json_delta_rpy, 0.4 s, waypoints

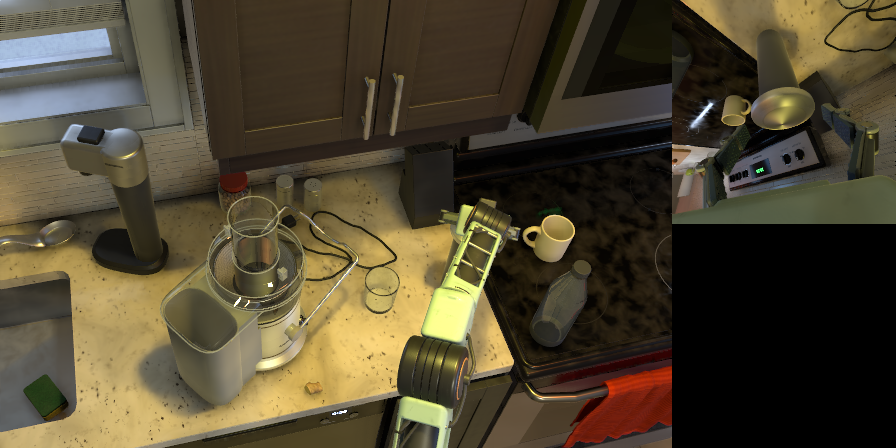R 680 -421 254, 52 -32 -79, 53 85 0, 120. Base. Camera -149 211 1553, 56 -21 -80, -29 -96 5

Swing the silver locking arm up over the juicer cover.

{"arm": {"position": {"x": -25.6, "y": 70.2, "z": 22.3}, "rotation": {"roll": 0.0, "pitch": -1.0, "yaw": 13.5}, "grip": 0.49}, "base": {"forward": -0.1, "left": 0.0, "turn_left": 0.0}}
